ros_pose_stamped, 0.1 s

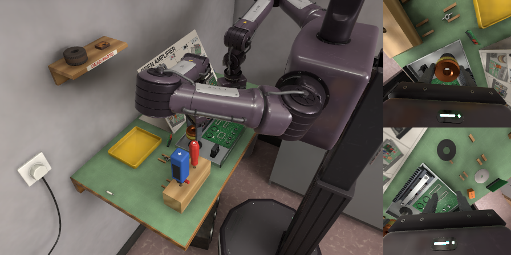R 356 -123 92, 0 1 -100, -65 -76 -1, 47. L 400 100 86, 0 0 -100, 86 -51 0, 58. Base. Camera 33 731 804, 37 -62 -69, -86 -51 -1
right_pose: {position: {x: 0.3557, y: -0.1232, z: 0.0919}, orientation: {x: -0.938, y: 0.346, z: 0.001, w: 0.003}}
right_gripper: {position: 0.0467}
left_pose: {position: {x: 0.4003, y: 0.1003, z: 0.0864}, orientation: {x: -0.870, y: -0.493, z: -0.001, w: 0.002}}
left_gripper: {position: 0.0583}
base: {forward: 0.0000, left: 0.0000, turn_left: 0.000}

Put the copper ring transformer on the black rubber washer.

right_pose: {position: {x: 0.3558, y: -0.1225, z: 0.0920}, orientation: {x: -0.938, y: 0.346, z: 0.000, w: 0.002}}
left_pose: {position: {x: 0.3966, y: 0.0923, z: 0.0708}, orientation: {x: -0.870, y: -0.493, z: 0.001, w: 0.000}}
left_gripper: {position: 0.0484}
base: {forward: -0.0001, left: -0.0001, turn_left: 0.000}
